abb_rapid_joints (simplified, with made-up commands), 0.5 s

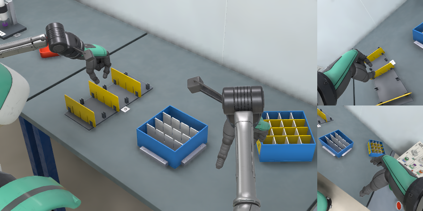R joints 95 70 -69 107 -94 78 -150, 521 -263 1026, -15 11 -98, 98 18 -13, 96, tips 15 -12 123, 21 106 124, 4 106 125, -13 107 122, -28 104 102. L joints 73 59 -61 100 52 -65 40, 616 274 921, 8 0 -100, -100 0 -8, 7, tips 15 -31 124, 15 -63 125, 6 -44 74, -10 -41 66, -21 -39 60. Torso joints 213. Base. Camera -129 -658 1739, 57 54 -62, 67 -74 -2
T_ROB_R: MoveAbsJ [95.3,69.6,-68.5,106.7,-93.6,77.7,-150.2], v10, fine, tool0;
T_ROB_R: g_MoveTo 96.0;
T_ROB_R: Set_thumb [14.9,-12.0,123.1];
T_ROB_R: Set_index [21.1,105.7,124.2];
T_ROB_R: Set_middle [4.0,106.3,125.3];
T_ROB_R: Set_ring [-12.5,106.7,121.6];
T_ROB_R: Set_little [-28.1,104.4,102.2];
T_ROB_L: MoveAbsJ [73.2,59.3,-60.8,99.9,52.2,-65.0,40.2], v10, fine, tool0;
T_ROB_L: g_MoveTo 7.1;
T_ROB_L: Set_thumb [14.7,-31.4,124.4];
T_ROB_L: Set_index [15.4,-63.1,125.1];
T_ROB_L: Set_middle [6.5,-43.7,74.2];
T_ROB_L: Set_ring [-9.8,-40.5,66.1];
T_ROB_L: Set_little [-21.5,-38.7,59.8];
Set_torso [212.6];
Set_base [0.0,0.0,0.0];

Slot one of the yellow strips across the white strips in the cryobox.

T_ROB_L: MoveAbsJ [70.4,60.9,-61.0,98.6,51.5,-60.6,39.1], v60, fine, tool0;
T_ROB_L: Set_thumb [14.7,-31.2,124.4];
T_ROB_L: Set_index [15.3,-62.9,125.0];
T_ROB_L: Set_middle [6.4,-43.8,74.3];
T_ROB_L: Set_ring [-9.9,-40.6,65.4];
T_ROB_L: Set_little [-21.3,-38.6,59.8];
